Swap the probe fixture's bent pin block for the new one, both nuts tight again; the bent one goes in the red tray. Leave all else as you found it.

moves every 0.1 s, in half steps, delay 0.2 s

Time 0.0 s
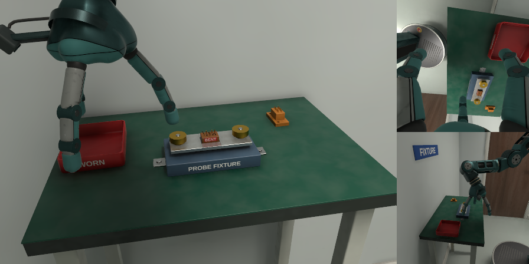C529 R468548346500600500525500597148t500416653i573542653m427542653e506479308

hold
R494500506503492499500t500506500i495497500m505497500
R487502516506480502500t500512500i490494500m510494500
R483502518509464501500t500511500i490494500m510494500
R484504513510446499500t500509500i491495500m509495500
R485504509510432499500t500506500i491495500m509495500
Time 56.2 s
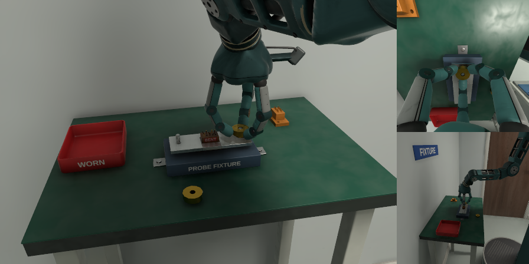C529 R515567376500600499474499404023t500480651i517510651m483510651e538500301

R500500500502546501500t500498499i501501499m499501499
R500500500500586500500t500498499i502501499m499501499
R500500500500604500500t500496500i505503500m496502500
R499500502500610500500t500495501m495503501
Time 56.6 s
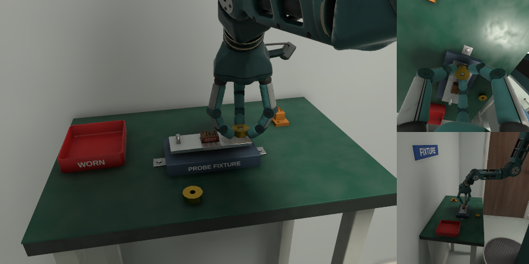C529 R515567376500600499480499402028t500477652i519511652m481511651e537500300

R499498502500612500500t500496501i504502501
R499498502500610500500
R499500502500608500500t500502500i499499500m502499500
R499500502500598500500t500508500i493496500m507496500
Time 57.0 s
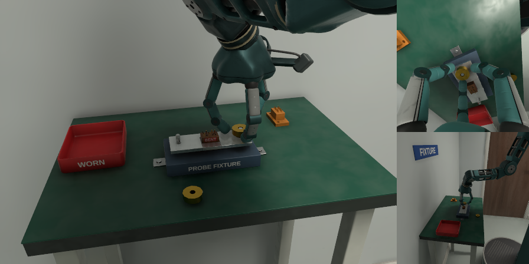C529 R516567376499600500414499448038t500472652i523513652m477513652e530495312

R500498500498574499500t500511500i490494500m510494500
R500498500498514499500t500512500i490494500m510494500
R500500500500452500500t500503498i496498497m505497497
R498500499500412500500t500509494i487492491m513493491
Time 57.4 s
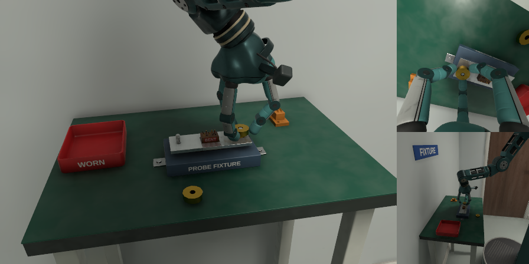C529 R515567377500600500400500507026t500479653i518511653m482510653e526490321

R499502497500394500500t500517489i478487484m522488484
R501500498500388500500t500523487i473484481m527484481
R501498498500386500500i472484481m527484481
R501498498502386501500
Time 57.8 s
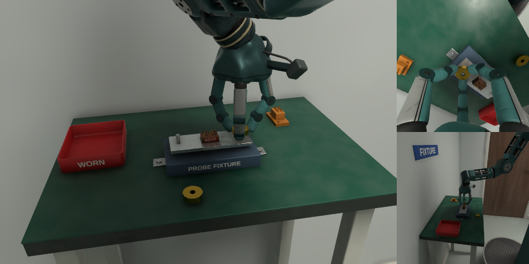C529 R515567377500600499416499445023t500480651i517510651m483510651e532497309

R501496498502388501500t500517492i478487487m521488487
R501496498502402501500t500506498i492495497m508496497
R501498498504426501500t500499500i501500500m499500500
R503498499504484501500t500499500
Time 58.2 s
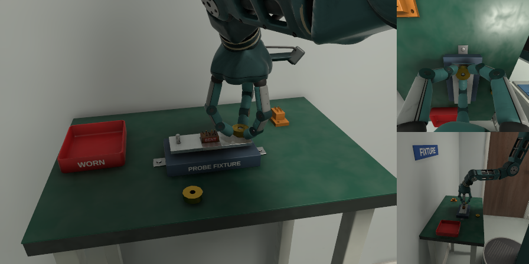C529 R515567376500600498483498402023t500480651i517510651m484509651e539500299

R503498499502544501500t500499499i501501499m499501499
R500500500500584500500t500499499i502501499m499501499
R499500502500604500500t500496500i504502500m496502500
R499500502500612500500t500495500i504503501m495503501
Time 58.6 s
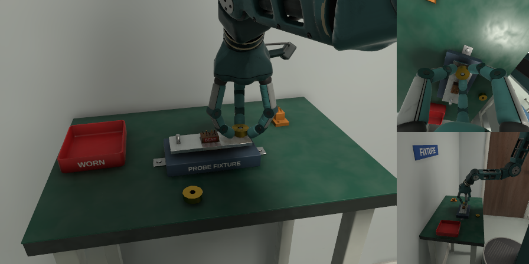C529 R516567376500600499480499402028t500477652i519511651m481511651e538500300

R499498502500612500500t500496501i504502501
R499498502500610500500
R499498502500608500500t500501501i499499501m501499501
R499500502498596499500t500507500i493496500m507496500
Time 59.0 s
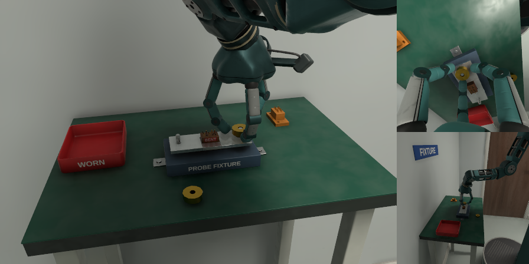C529 R516567376499600500414500448038t500472652i523513652m477513652e530495312

R500500500498574499500t500512500i490494500m510494500
R500498500500514500500t500512500i490494500m510494500
R500498500500452500500t500505497i493496496m507496496
R498500499500412500500t500513492i482490488m517490489
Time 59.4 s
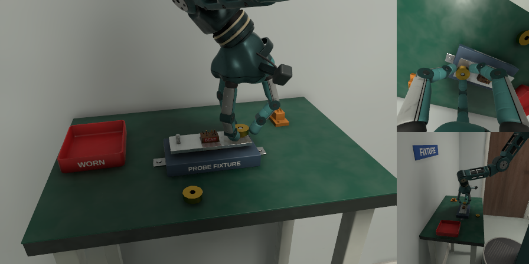C529 R515567376500600500400500506027t500478653i518511653m481511653e526490321

R498502499500394500500t500521486i472484479m527485480
R500500500500390500500t500523486i471483479m529484479
R501498498500388500500
R501496498502386501500t500522488
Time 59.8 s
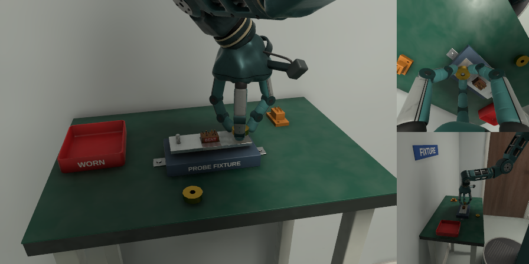C529 R515567377500600499411500454023t500480652i517510652m484509652e530495312

R501496498502388501500t500517492i477487486m521488487
R501496498502402501500t500506497i492495496m508496496
R501496498504426501500t500499500i501500500m499500500
R501498498504484501500t500499500
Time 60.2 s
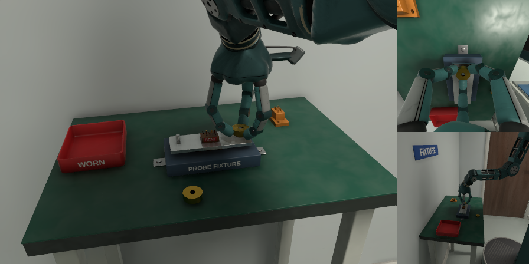C529 R515567376500600498483498401023t500480651i517510652m484509652e539500299

R502498501502544501500t500499500i501501500m499501500
R500498500500584500500t500499500i502501500m499501500
R500500500500604500500t500496500i505503500m495503500
R499500502500612500500t500494500m495503500
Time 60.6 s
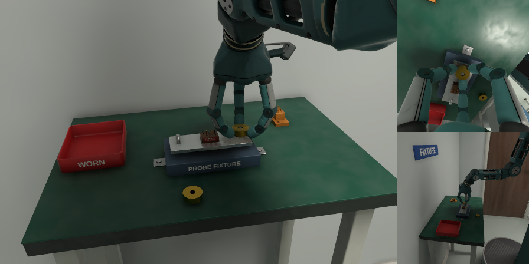C529 R516567376500600499480499402028t500477652i519511652m481511652e538500300

R498500503500612500500
R498498503500610500500t500498500i502501500
R499498502500608500500t500502500i498499500m502499500
R500498500500596500500t500508500i492496500m507496500
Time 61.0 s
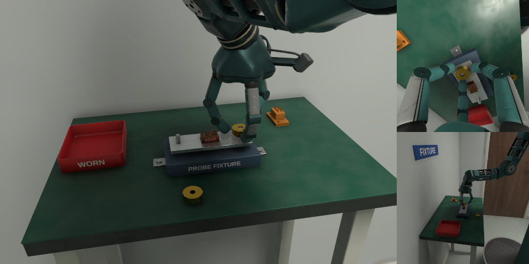C529 R515567376500600500414499449039t500472652i524514652m477513652e530495312

R501500498498578499500t500511500i490494500m510494500
R500500500498546499500t500511500i490494500m510494500
Rt500503498i495497497m505497497
R500500500500502500500t500512493i483490489m516491489
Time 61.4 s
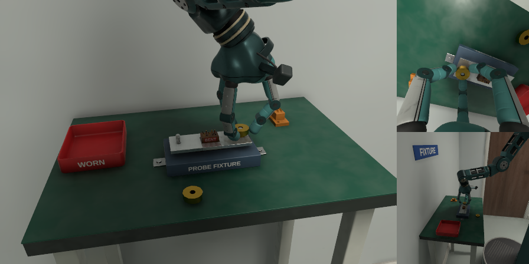C529 R516567376500600500401500511026t500479653i518510653m482510653e526489322

Rt500521487i473484480m527485480
R500498500500494500500t500523487i471483479m529483479
R499498502500468500500t500522488
R499498502500436500500t500521488i472484480
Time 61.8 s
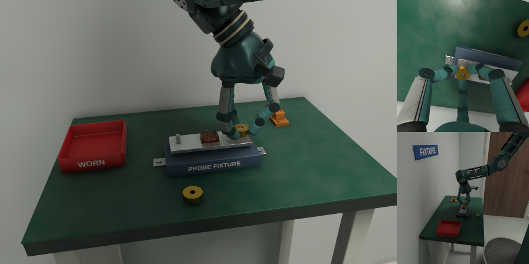C529 R516567376500600500401500514023t500480651i516509652m483510652e526489322

R498498499501410503500m528484480
R498498499502396501500
R498498499502390501500
R498498499500388500500
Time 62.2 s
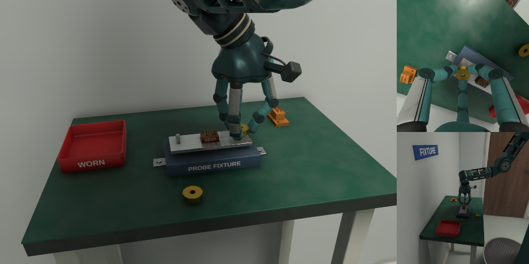C529 R516567376499600499407499463023t500480651i516509652m483510651e530495311

R498498499500388500500
R498498499502392501500t500516492i478487486m522487486
R498498499502404501500t500506497i492495496m508495496
R500496500502428501500t500499500i501500500m499500500
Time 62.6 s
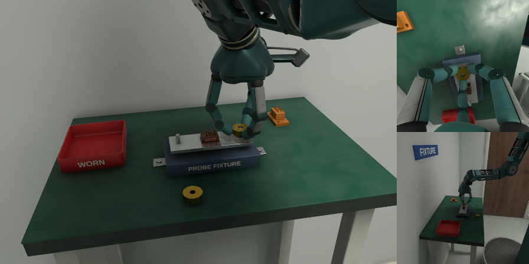C529 R516567377501600499456499410023t500480651i516510652m483510651e536499303

R500498500502486501500t500499500
R500498500502546501500t500499500i501500500m499501500
R499500497499586502500t500498500i501501500m499501500
R498500499499604502500t500495500i505503500m495503500
